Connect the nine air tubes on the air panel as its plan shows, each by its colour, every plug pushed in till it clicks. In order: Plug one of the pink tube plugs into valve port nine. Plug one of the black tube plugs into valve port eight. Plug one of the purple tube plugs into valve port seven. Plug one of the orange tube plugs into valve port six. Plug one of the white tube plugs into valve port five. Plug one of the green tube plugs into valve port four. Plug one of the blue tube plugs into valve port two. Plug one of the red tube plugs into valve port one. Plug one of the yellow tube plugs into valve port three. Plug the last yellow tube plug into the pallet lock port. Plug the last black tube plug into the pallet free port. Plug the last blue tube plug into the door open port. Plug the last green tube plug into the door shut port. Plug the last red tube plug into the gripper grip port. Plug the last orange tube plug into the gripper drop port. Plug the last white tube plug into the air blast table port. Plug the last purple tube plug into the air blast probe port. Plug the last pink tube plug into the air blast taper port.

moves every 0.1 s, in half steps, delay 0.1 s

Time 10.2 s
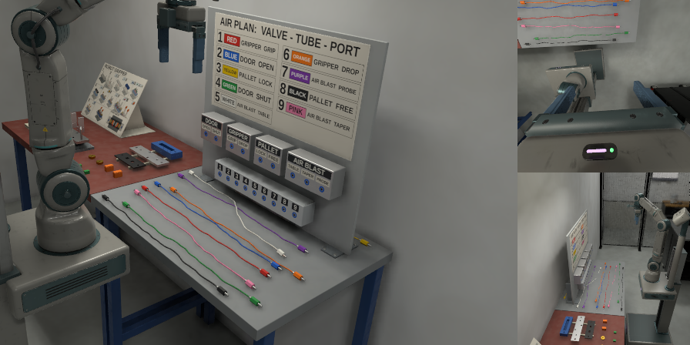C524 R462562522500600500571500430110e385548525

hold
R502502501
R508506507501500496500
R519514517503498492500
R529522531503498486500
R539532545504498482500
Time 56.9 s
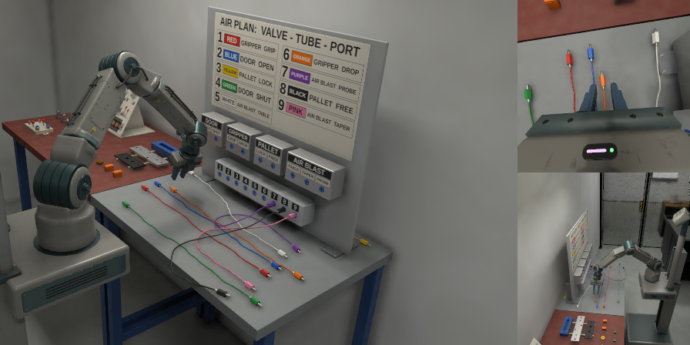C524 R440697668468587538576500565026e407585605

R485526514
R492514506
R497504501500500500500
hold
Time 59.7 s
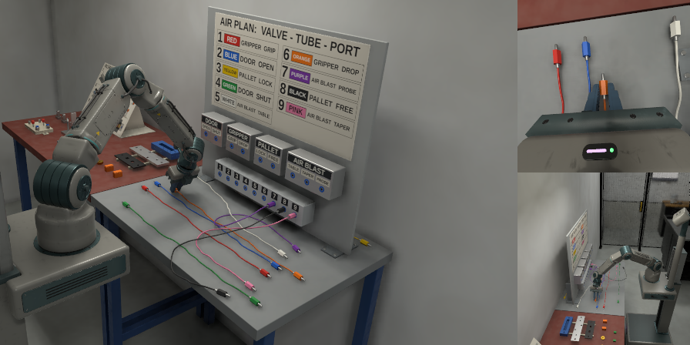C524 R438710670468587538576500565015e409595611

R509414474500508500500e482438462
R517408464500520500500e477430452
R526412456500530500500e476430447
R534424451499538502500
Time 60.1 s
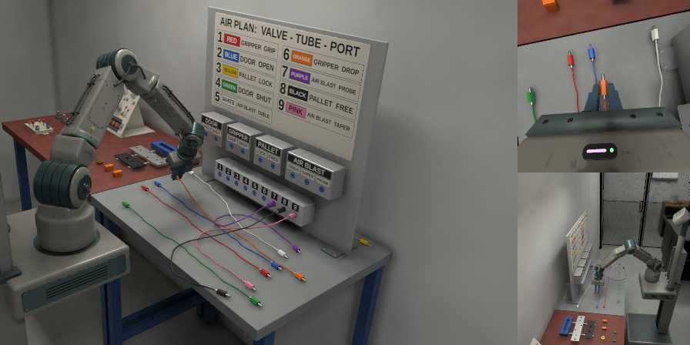C524 R440693665472587541582500558015e406583603

R541438449499540502500
R547454444500540500500
R553464440500540500500
R557476433500540500500e500472464
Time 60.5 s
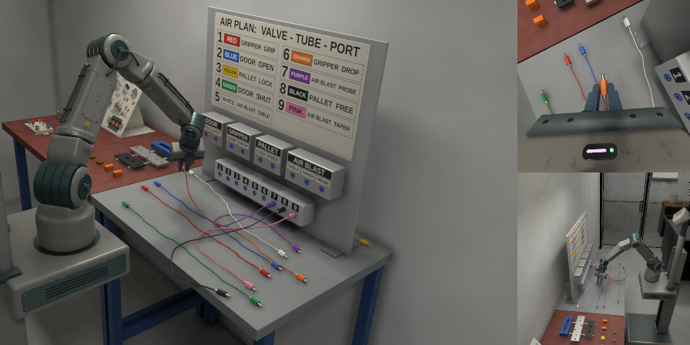C524 R449681654484586548594500533015e403571592

R562488433500540500500
R562498433498540499500
R564502433498540499500
R564506433500540500500
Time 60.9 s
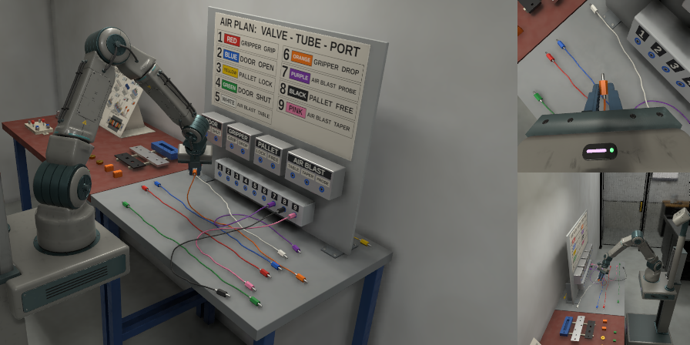C524 R461679640497587550600500505015e404566586

R564508433500540500500e514498490
R564510433500540500500e515500495
R561510434500540500500e516502497
R565510434500542500500
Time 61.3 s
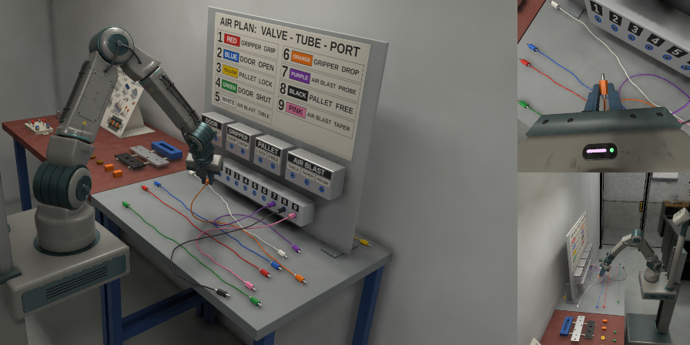C524 R474680626511586549597500477015e407565583

R567510435500540500500
R570512438498540499500
R572514445498540499500
R577520461498540499500
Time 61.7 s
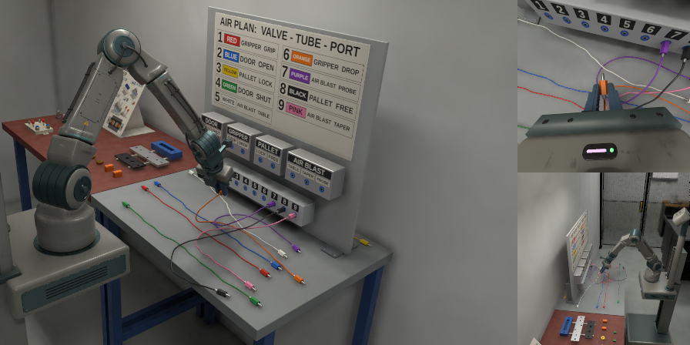C524 R487683613524587544587500451015e412567583

R583526480500540500500
R581532511500534500500e532552549
R572532538501528498500
R558526548501516498500
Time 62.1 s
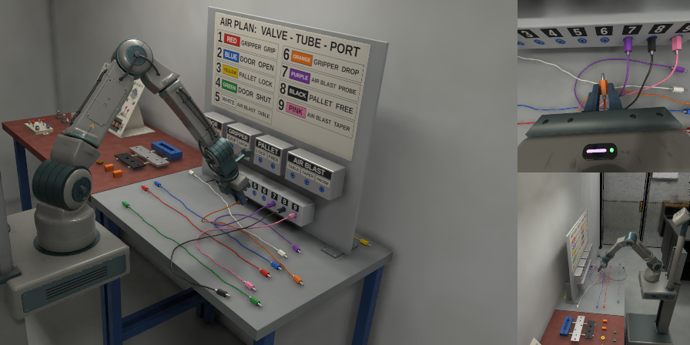C524 R503688611534587536572501431015e419574589

R546518544501508498500
R535508533
R523502525
R511500512500500500500
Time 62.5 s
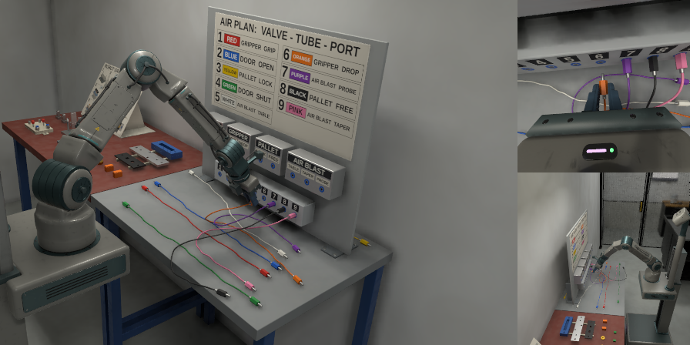C524 R512692619537587534568500427015e423582596

R505500504
hold
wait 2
R500498500
R505498504
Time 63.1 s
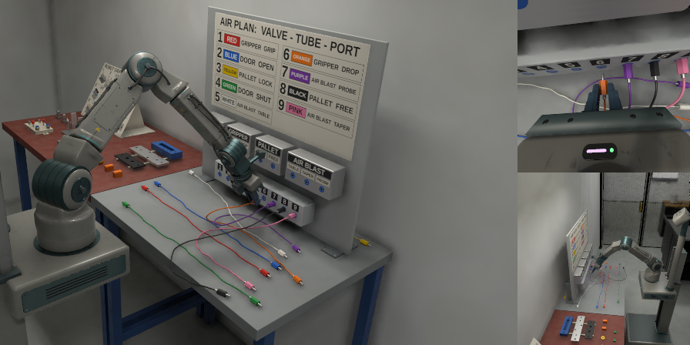C524 R513692620537587534568500426015e424584596

R508498507
R508500507
R507500509
R507500509
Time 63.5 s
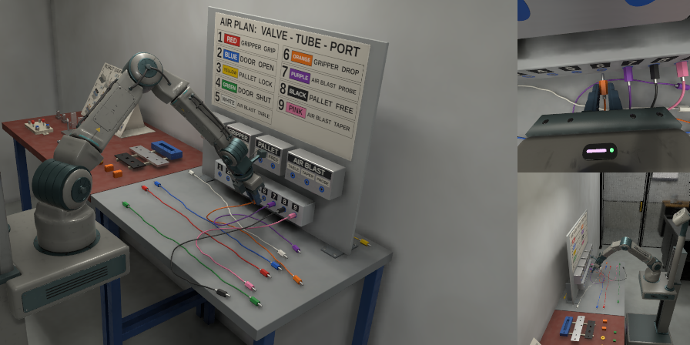C524 R514692621537587534568500426015e424584597

R508500507
R508500507
R510498508
R512500508
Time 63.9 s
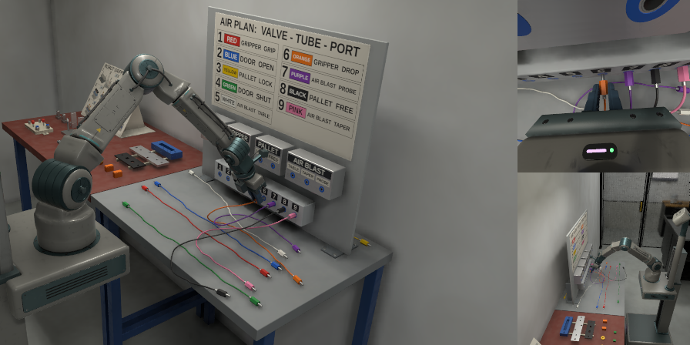C524 R516691623537587534568500427015e425585597

R511500510
R511500510
R513500511
R514500513
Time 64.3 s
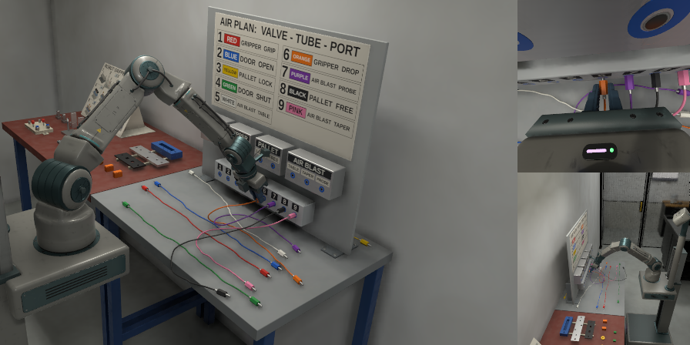C524 R517691624536587534568500427015e426587598

R516500514
R518500515
R516500514
hold
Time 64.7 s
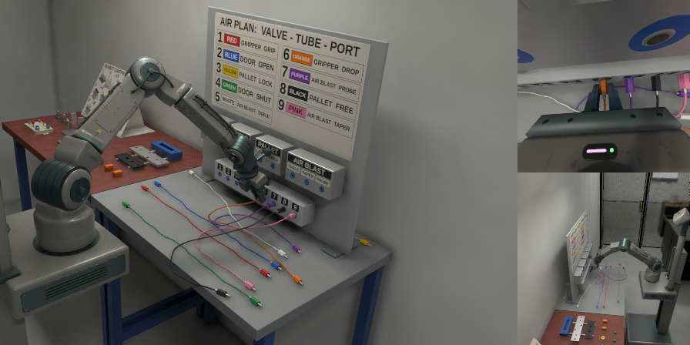C524 R518691625536587533568500427015e426588599

hold
R507500505
R499500497e492494499
R497500497e494494500
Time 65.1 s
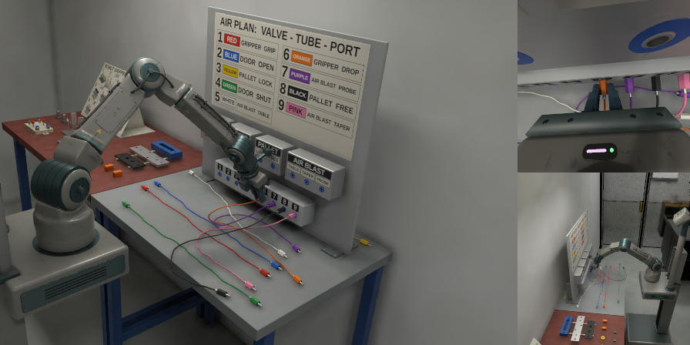C524 R518691625535587533568500427015e426588599

hold
hold
hold
R499500497500500500511
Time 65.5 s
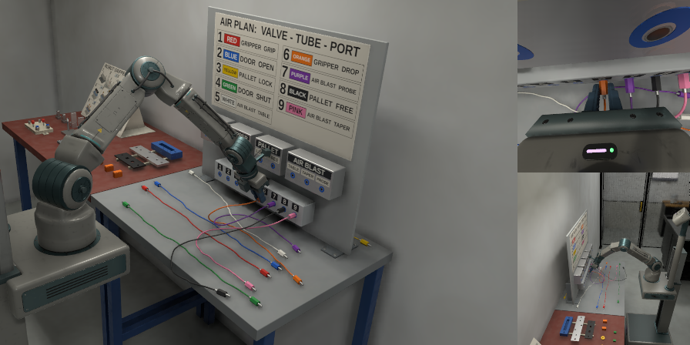C524 R518692625537587534568500427015e426587599

hold
hold
hold
hold
hold
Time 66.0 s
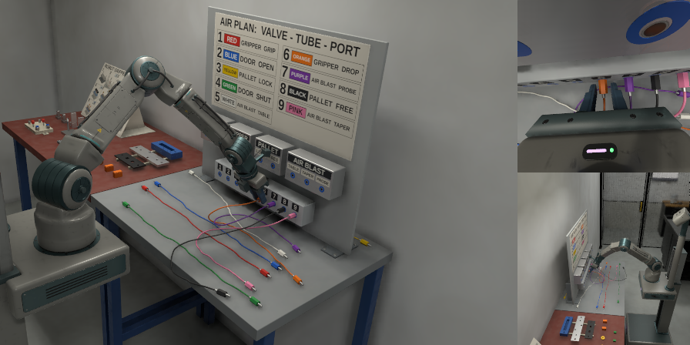C524 R518692624537587534568500427026e426587599

R490486492500500500528
R479472486
R458454486
R439448498
R426460529
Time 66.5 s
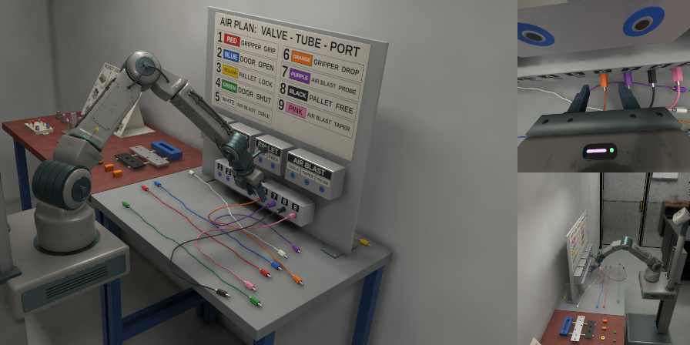C524 R514687622537587534568500427054e422582596

R421480562e428484511
R422498583e429504526
R426504591
R429506589
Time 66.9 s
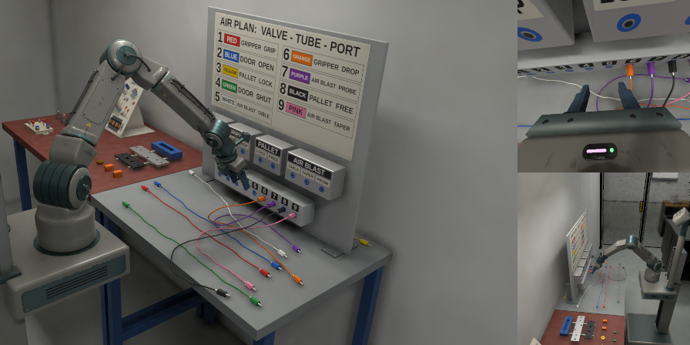C524 R499681633537587534568500427054e408577597

R430506590
R428506591e432528536
R428506591e428534536
R426506591e431538535
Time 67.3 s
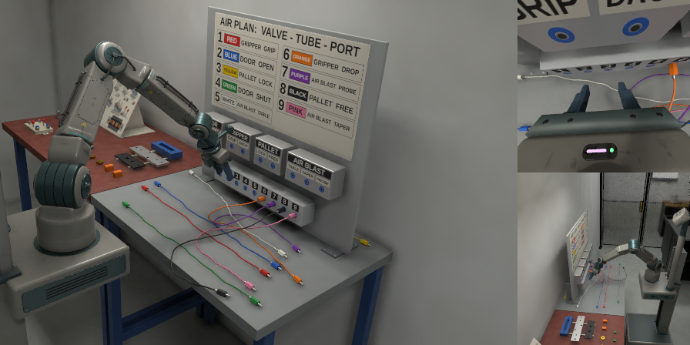C524 R484682651537587534568500426054e395581603

R429506589e434542532
R430504590
R430506592
R432508593
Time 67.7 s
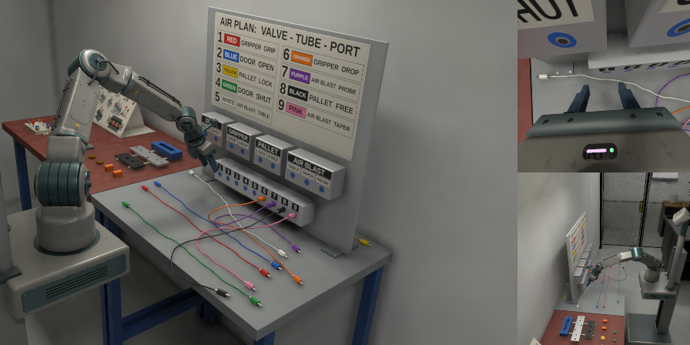C524 R470684669537587534568500427054e382589610

R432514591e450564529
R438520593
R439528595
R449534592
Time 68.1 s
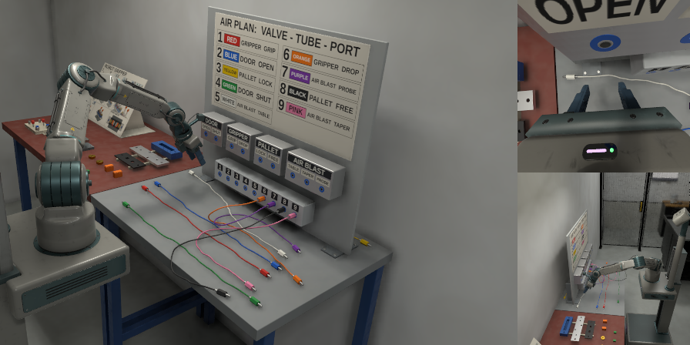C524 R456686688537587534568500427054e372601616

R457540587
R470540574
R481538559501500498500
R490530541
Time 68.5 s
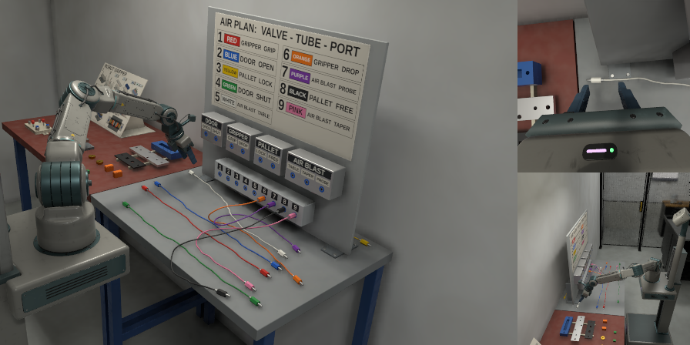C524 R447694706537587533568500426054e371616621

R495522528
R497510514502500501500
R499504504
hold
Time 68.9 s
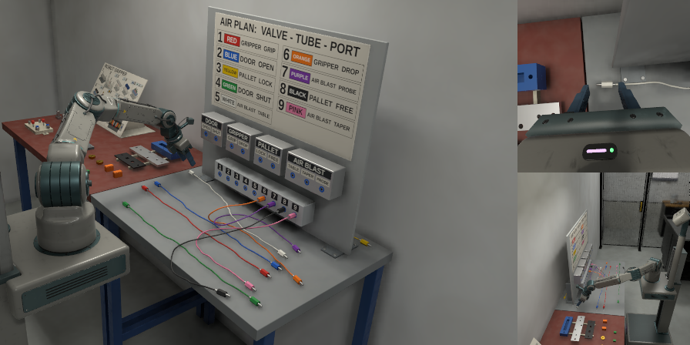C524 R445699712537587533568499426054e373624624

hold
hold
R501506503500496500500
R504512506500490500500e509506503
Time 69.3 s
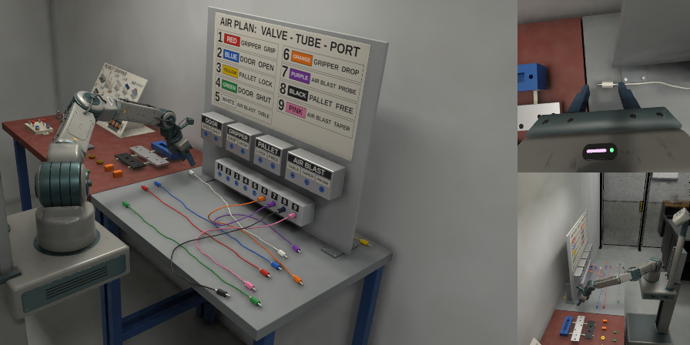C524 R445699712537587534568500426054e373623624

R507518509500482500500e518504504
R507520511500478500500
R506520513500474500500
R504522512500474500500
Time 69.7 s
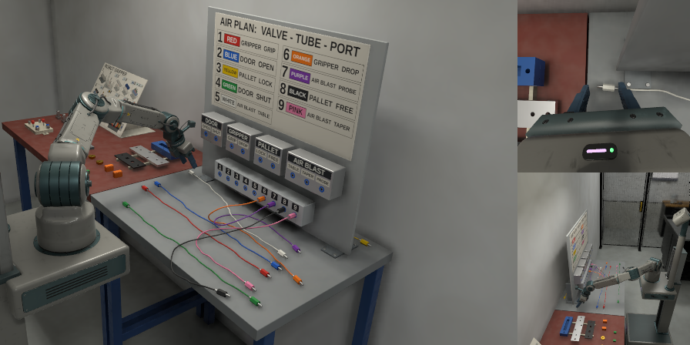C524 R446703714532587538576500435054e376624624

R505526510500480500500
R504530508499486502500
R502528505
R504522501
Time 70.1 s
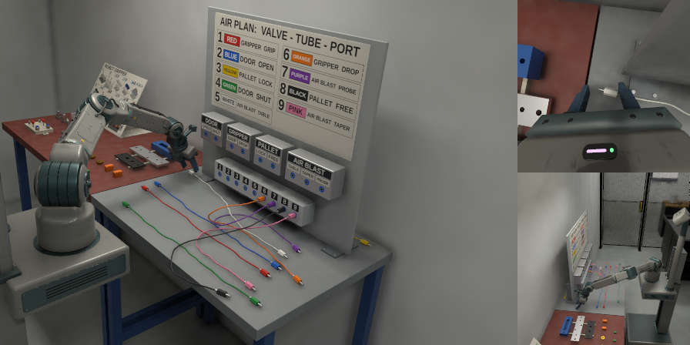C524 R447708716527587542584500446054e382624625

R502512501
hold
hold
hold
R496500494
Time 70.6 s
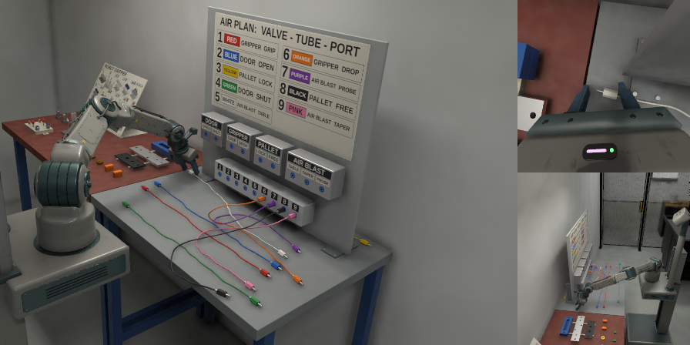C524 R448711716527587542584500446054e383626625

R491500490
R482500485
R479500482
R479500480
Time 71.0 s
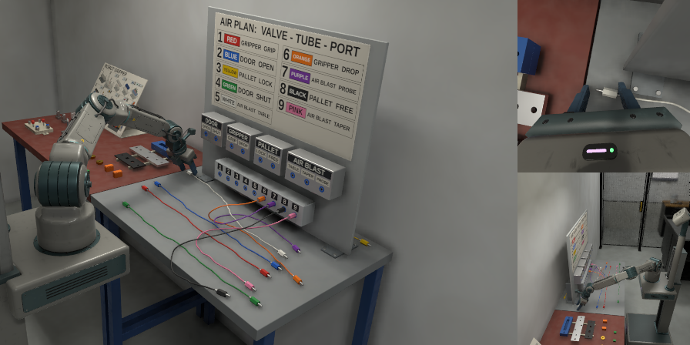C524 R445711714527587542584500446054e381624625

R481500483
R488500487500500500500
R491502490e486496497
Re492500499
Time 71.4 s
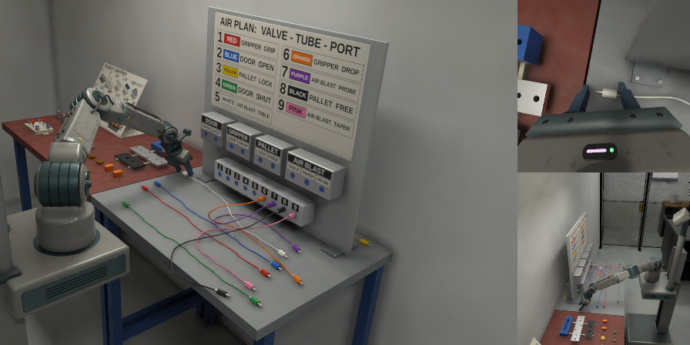C524 R442711711527587542584500446054e378620624

hold
hold
hold
hold
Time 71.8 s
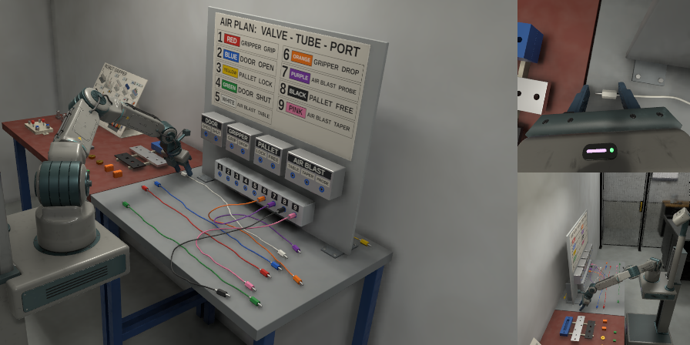C524 R442711711527587542584500446054e377620624

R501484498500500500481
R501468498500498500500
R498454499500492500500
R498456499500484500500
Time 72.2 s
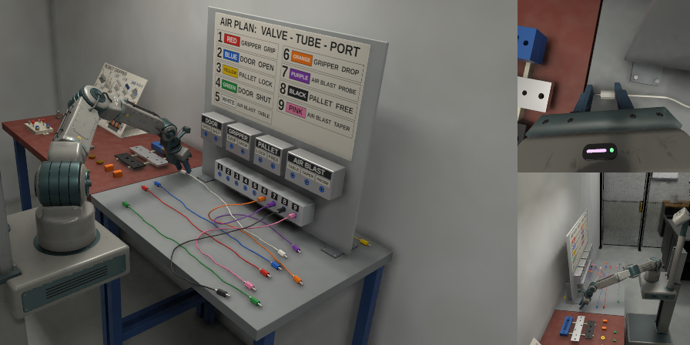C524 R442707711526587542585500447039e376618623

R497464497500474500500
R496472492500466500500e530456487
R491478488500464500500
R491484484499464502500
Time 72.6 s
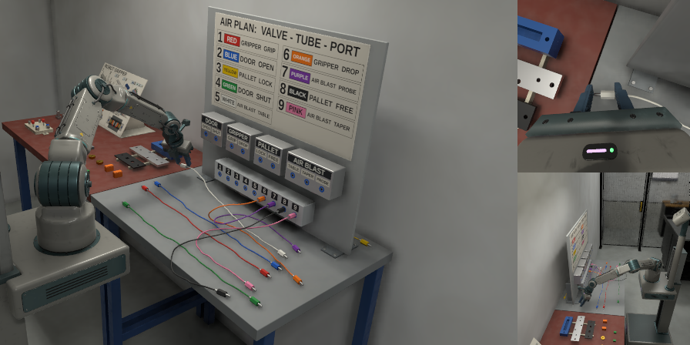C524 R441700710518587547593500464039e380610621

R490490482499464502500
R490494480499462502500
R488498479500464500500
R488500479500468500500
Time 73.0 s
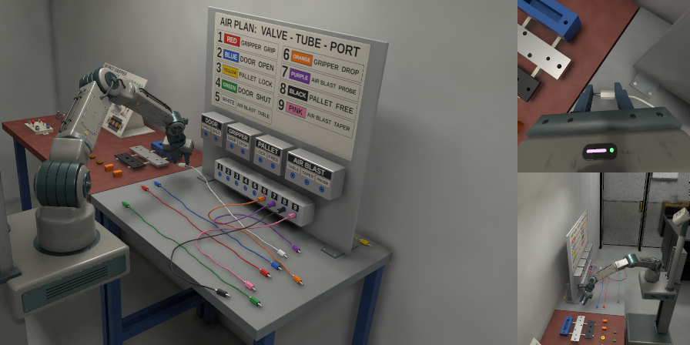C524 R439698706505587549599500489039e388602617

R491506482500474500500
R492510487500478500500
R495516490500486500500
R498516493500492500500
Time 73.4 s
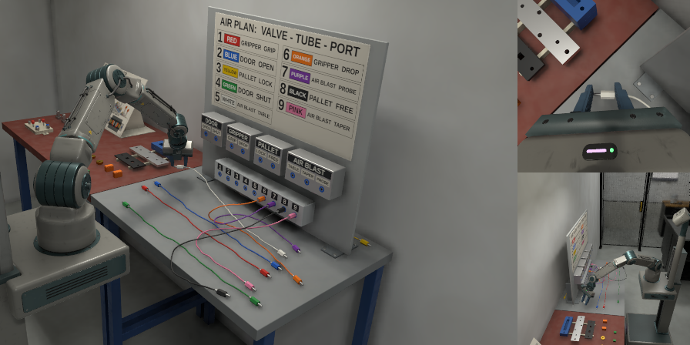C524 R437699703497587550600500506039e394598615

R499512496e499508504
Re494506504
hold
hold
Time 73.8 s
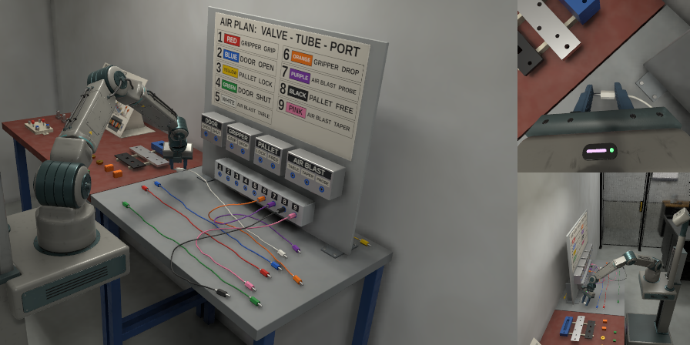C524 R437701702496587550600500509040e394599616

hold
hold
R495486496
R491472490
R489466488
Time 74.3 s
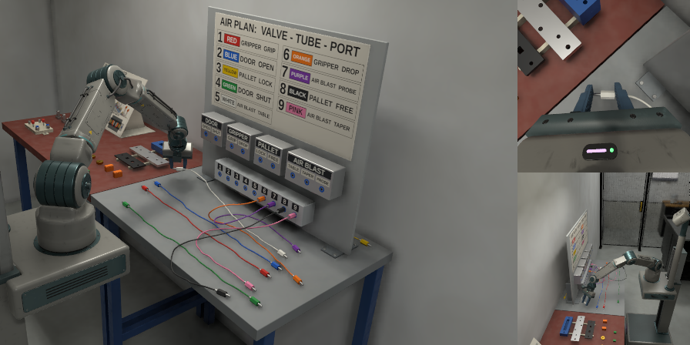C524 R436700702496586550600500508039e394598615

R491474488
R495484496
hold
hold
